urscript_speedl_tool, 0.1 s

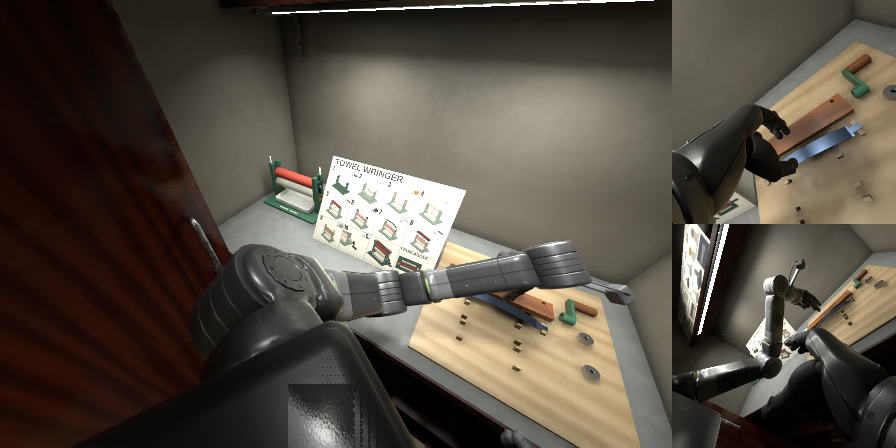R 195 406 -9, -68 -6 73, 73 -3 68, 96, tips 15 -12 123, 21 106 124, 4 106 125, -13 107 122, -28 104 102. L 432 493 316, 0 100 1, -54 0 -84, 40, tips 15 -20 124, 23 -74 125, 6 -75 125, -10 -40 66, -21 -39 60. Base. Head 63 41. Camera 588, 0 66 75, 100 0 0

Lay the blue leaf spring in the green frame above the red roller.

speedl(in_tool([0.000, 0.000, 0.000, 0.00, 0.00, 0.00]), a=5) # right
rq_move(0) # right
set_thumb([0.000, 0.000, 0.000]) # right
set_index([0.000, 0.000, 0.000]) # right
set_middle([0.000, 0.000, 0.000]) # right
set_ring([0.000, 0.000, 0.000]) # right
set_little([0.000, 0.000, 0.000]) # right
speedl(in_tool([-0.006, -0.002, 0.000, 0.00, 0.00, 0.00]), a=5) # left
rq_move(150) # left
set_thumb([0.000, 0.000, 0.000]) # left
set_index([0.000, 0.000, 0.000]) # left
set_middle([0.000, 0.000, 0.000]) # left
set_ring([0.000, 0.000, 0.000]) # left
set_little([0.000, 0.000, 0.000]) # left
set_base([0.000, 0.000, 0.00])
set_head([0.00, 0.00])
